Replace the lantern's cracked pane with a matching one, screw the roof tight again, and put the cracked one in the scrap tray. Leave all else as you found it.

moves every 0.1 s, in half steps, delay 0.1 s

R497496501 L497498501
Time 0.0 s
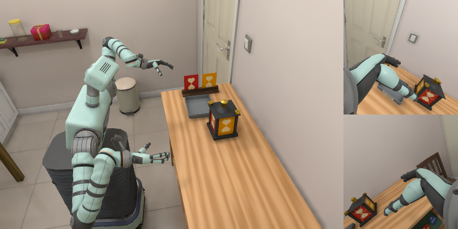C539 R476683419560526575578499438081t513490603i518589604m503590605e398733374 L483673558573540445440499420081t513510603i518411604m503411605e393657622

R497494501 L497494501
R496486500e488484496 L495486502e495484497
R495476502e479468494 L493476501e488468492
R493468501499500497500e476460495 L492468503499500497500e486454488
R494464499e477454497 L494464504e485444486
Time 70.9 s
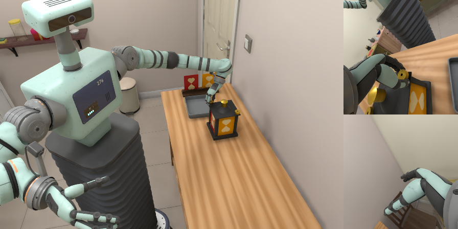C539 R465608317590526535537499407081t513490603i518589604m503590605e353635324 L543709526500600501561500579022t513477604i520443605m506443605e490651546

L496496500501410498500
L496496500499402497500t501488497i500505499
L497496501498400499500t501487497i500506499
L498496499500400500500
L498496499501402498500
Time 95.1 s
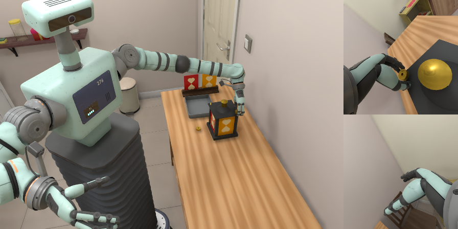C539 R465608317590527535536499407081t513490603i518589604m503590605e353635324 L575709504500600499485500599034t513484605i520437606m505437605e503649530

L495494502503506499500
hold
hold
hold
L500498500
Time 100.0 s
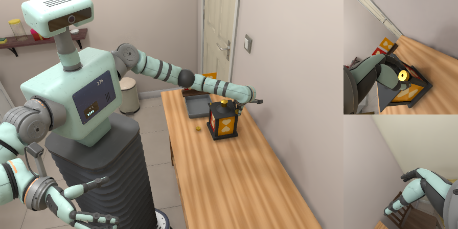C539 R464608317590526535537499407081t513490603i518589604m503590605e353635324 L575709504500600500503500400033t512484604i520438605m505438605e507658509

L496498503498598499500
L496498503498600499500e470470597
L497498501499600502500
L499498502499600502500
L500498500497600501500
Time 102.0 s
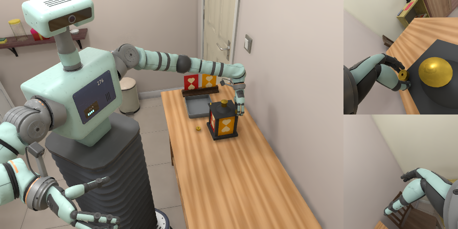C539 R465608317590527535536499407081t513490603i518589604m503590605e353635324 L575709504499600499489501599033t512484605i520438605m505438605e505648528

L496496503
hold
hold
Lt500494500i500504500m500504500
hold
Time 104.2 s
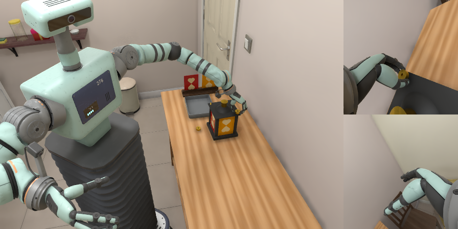C539 R464608317590526535537499407081t513490603i518589604m503590605e353635324 L575709504499600500405499530021t512477604i520443605m505443605e494640547

L500496500501410498500
L500496500501400498500
L501496503501396498500
L501496503500396500500
L499496502500394500500
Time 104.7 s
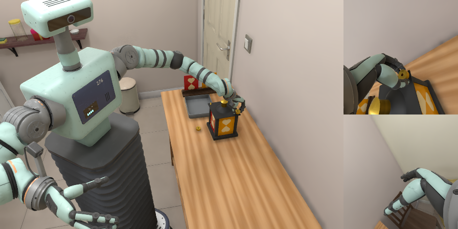C539 R464608317590526535536499407081t513490603i518589604m503590605e353635324 L575709504500600499416499446021t512477604i520443605m505444605e498650538

L499496502502394501500t501486496i499504499
L499496502502396501500
L497496501502412501500
L496496503502440501500
L496496503500468500500
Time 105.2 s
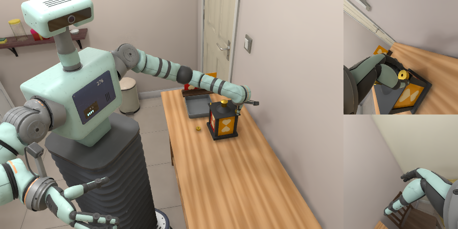C539 R464608317590526535536499407081t513490603i518589604m503590605e353635324 L575709503500600499495499400021t511477604i520443605m505444605e507656514

L496496503500488500500
L496496503
Lt503487497i499505499
hold
Lt501493498i500503499m500502499
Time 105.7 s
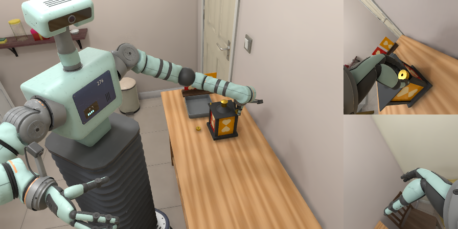C539 R464608317590526535537499407081t513490603i518589604m503590605e352635324 L575709503500600500509500400021t512477604i520443605m505444605e508656509

Lt499500500i500501500m500501500
Lt499501500i500499500m500499500
Lt499501500i500498500m500498500
Lt499502500i500497500m500497500
Lt500502500i500497500m500497500
Lt500503500m500497500
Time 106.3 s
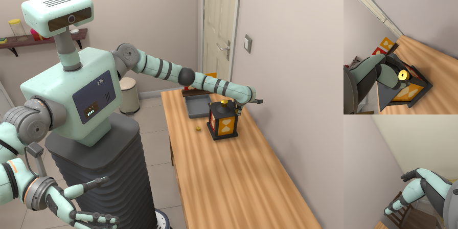C539 R464608317590526535537499407081t513490603i518589604m503590605e353635324 L575709504500600500509500400026t512480605i520441605m505441605e508655509

Lt500503500
Li500499500
Lm500499500
L499498502500522500500t501501500i500499500e494498526
L499498502500564500500
L496498503500590500500
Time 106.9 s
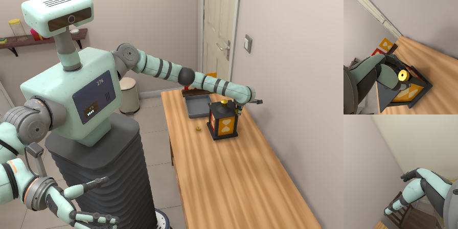C539 R464608317590526535537499407081t513490603i518589604m503590605e353635324 L575709504500600500502500400033t512483605i520438605m505438605e508655511

L496496504500598500500
L496496503497600501500
L497498501497602501500
L500498500499602502500
L500498500499602502500e473452563
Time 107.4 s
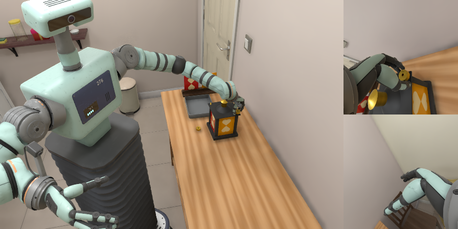C539 R464607317590526535537499407081t513490603i518589604m503590605e353635324 L575709504500600500422500437033t513484605i520438605m505438605e499651536

L499498502498598499500
L499496502497590501500
L499496502497582501500
L499494502496572498500
L499494502498562499500
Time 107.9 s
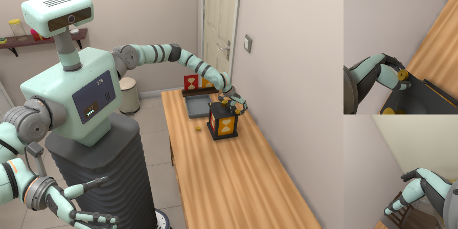C539 R464608317590526535537499407081t513490603i518589604m503590605e353635324 L575709504499600501402499521033t513484605i520438605m505438605e494641547

L502494501498558499500
L499496502500562500500
L499496502500572500500
L500496500497584501500
L500498500499594502500
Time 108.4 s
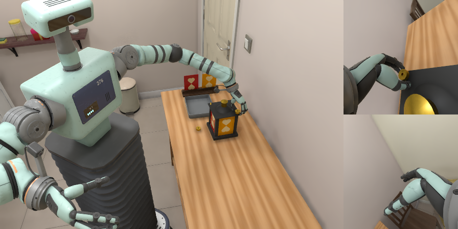C539 R464608317590526535537499407081t513490603i518589604m503590605e353635324 L575709504499600501433499574033t513484605i520438605m505438605e495643545

L498498499500584500500
L497496496498558499500
L496494498500532500500
L497494501503512499500
hold
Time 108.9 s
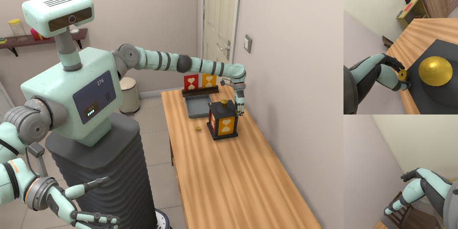C539 R465608317590527535536499407081t513490603i518589604m503590605e353635324 L575709504499600499490501599033t513484605i520438605m505438605e506647528

hold
hold
hold
L498498499t500497500i500502500m500502500
Lt500494500i500504500m500504500
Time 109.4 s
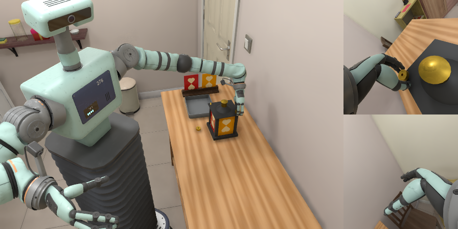C539 R464608317590526535537499407081t513490603i518589604m503590605e353635324 L575709504500600500491500600033t513484605i520438605m505438605e506647527

Li500504500
Lt500495500i500504500m500504500
Lt500499499i499500500m501500500
Lt500494499i499502500m500501500
Lt501490497i499504499m500504499
Lt501488497i500506499m500505498
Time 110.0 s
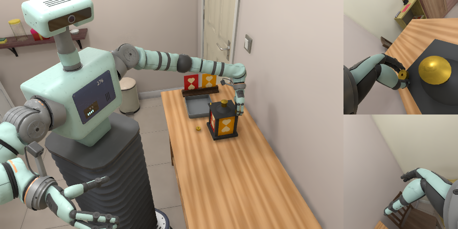C539 R464608317590526535537499407081t513490603i518589604m503590605e353635324 L575709504500600500491500600023t513478604i520441605m505442605e506647527

L497496501500496500500m500505498
L497496501500466500500t501488497i499507498m500506498
L497496501500434500500
L497496501500418500500
L499496502501412498500i499506499
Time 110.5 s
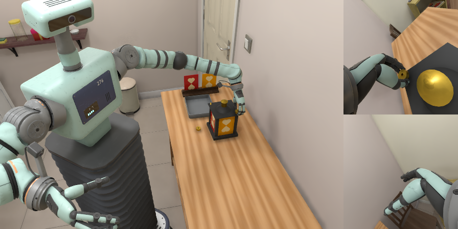C539 R464608317590526535537499407081t513490603i518589604m503590605e353635324 L575709504499600501458499591021t513477604i520443605m505443604e500647536

L497496501499418497500
L498496499498426499500
L498498499498436499500
L498498499498440499500
L498496499500434500500
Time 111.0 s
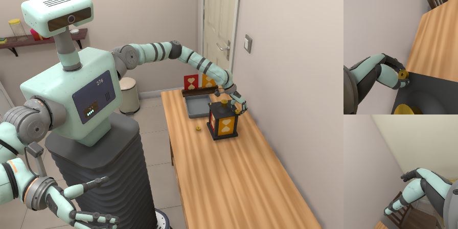C539 R464608317590526535537499407081t513490603i518589604m503590605e353635324 L575709504499600500409499542021t512477604i520443605m505443605e495638547

L499496502500428500500
L499496502501416498500
L499496502501404498500
L502496501501396498500
L502496501501394498500
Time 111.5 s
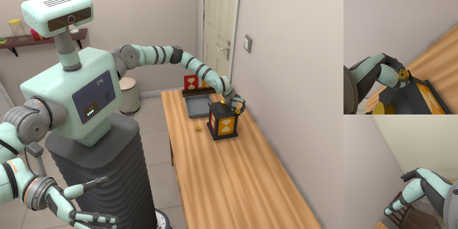C539 R464608317590526535536499407081t513490603i518589604m503590605e353635324 L575709504499600499406499465021t513477604i520443605m505443605e496643544

L499496502500394500500e538534423
L499496502502392501500
L501496503502394501500
L499496502502400501500
L496496503502424501500t503486496
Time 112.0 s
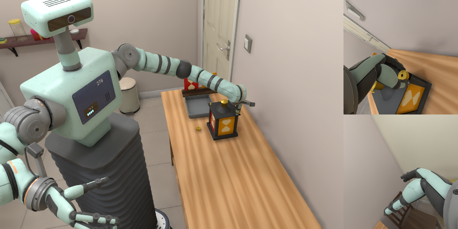C539 R464608317590526535536499407081t513490603i518589604m503590605e353635324 L575709504501600499480499402021t511478604i520444605m505444604e506652522

L496496503502454501500e514504444
L496496503500478500500
hold
hold
hold
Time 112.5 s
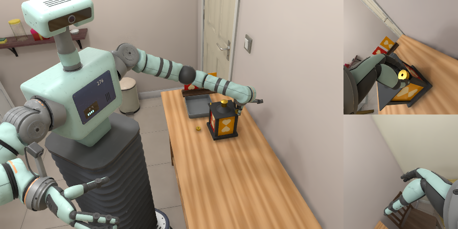C539 R464608317590526535537499407081t513490603i518589604m503590605e352635324 L575709504501600500511500401021t512478604i520444605m505444605e509653510

Lt502490498i500504499m500503499
Lt501497500i500501500m500501500
Lt500501500i500499500m500499500
Lt500501500m500499500
Lt500501500i500498500m500498500
L499498502t500502500i500497500m500497500
Lt500504500i500496500m500496500
Lt500504499
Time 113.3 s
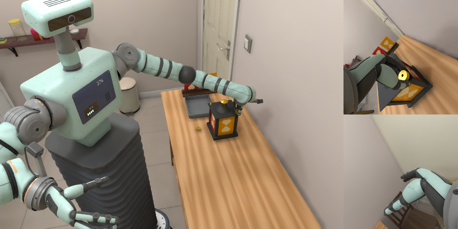C539 R464608317590526535537499407081t513490603i518589604m503590605e353635324 L575709504501600500510500401028t512481605i520440605m505441605e509653510

hold
Lt500501500i500499500m500499500
L497496501500508500500
L497496501500542500500m500499500
L499498502500580500500
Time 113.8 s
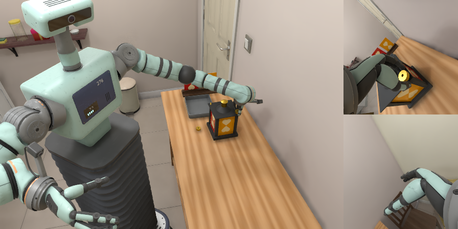C539 R464608317590526535537499407081t513490603i518589604m503590605e353635324 L575708504501600500503500400034t512484604i520438605m505438605e509653511

L498498504499598502500
L496498503499602502500
L496498503497602501500
L497498501497602501500
L500498500498602499500
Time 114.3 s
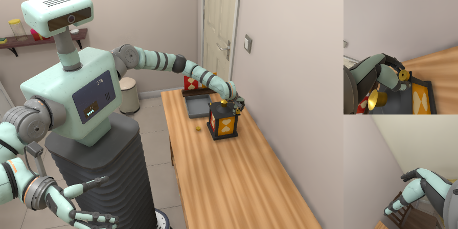C539 R464607317590526535537499407081t513490603i518589604m503590605e353635324 L575709504499600500422499438034t512484605i520438605m505437605e500651534

L500498500498600499500
L497496501497594501500
L498496504497588501500
L501496503498576499500
L501494503498564499500
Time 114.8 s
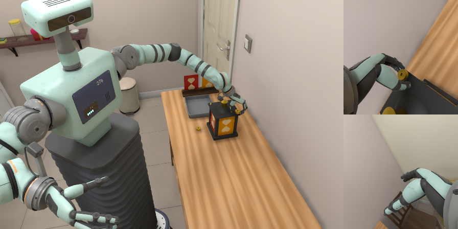C539 R464608317590526535537499407081t513490603i518589604m503590605e353635324 L574709504499600500402499522034t512484605i520438605m505437605e494641547

L501494503498558499500
L499496502500558500500
L499496502500566500500
L500496500500578500500
L500496500500588500500
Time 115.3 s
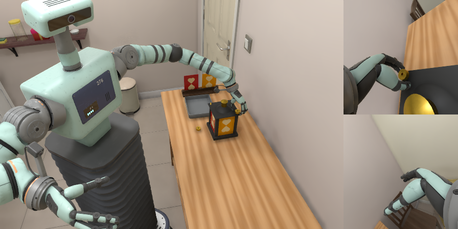C539 R464608317590526535537499407081t513490603i518589604m503590605e353635324 L575709504499600501432499574034t512484605i520438605m505437605e495641546

L498496499499592502500
L496496498498572499500
L499496497500546500500
L498496499502522501500
hold
